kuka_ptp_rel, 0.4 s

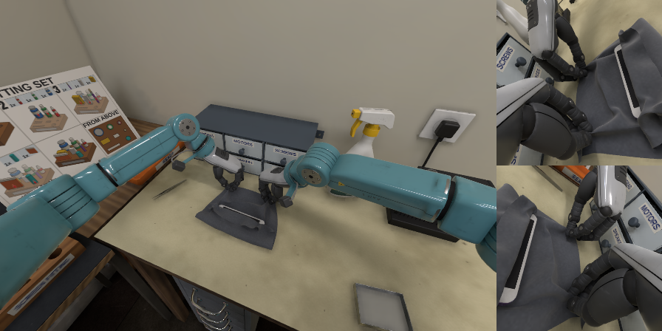R joints 91 11 -96 78 -109 46 -160, 564 67 16, -1 0 -100, 60 80 0, 0, tips 14 44 122, 21 54 124, 5 54 124. L joints 66 37 -50 77 86 -73 -48, 579 194 18, 0 0 -100, -28 96 0, 0, tips 15 -43 122, 22 -54 124, 4 -52 124. Torso joints 235. Base. Camera 180 23 477, 73 21 -66, 27 -96 0

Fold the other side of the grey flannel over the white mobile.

R: PTP_REL {A1 1.07, A2 0.37, A3 0.41, A4 1.48, A5 0.24, A6 1.10, A7 0.94}
R: SET_thumb({thumb_x -0.5, thumb_y 1.6, thumb_z -0.9})
R: SET_index({index_x -0.8, index_y -1.3, index_z -0.6})
R: SET_middle({middle_x -0.3, middle_y -1.1, middle_z -0.4})
L: PTP_REL {A1 0.42, A2 0.79, A3 0.37, A4 2.03, A5 0.18, A6 -0.89, A7 1.68}
L: SET_index({index_x -0.2, index_y 1.0, index_z 0.0})
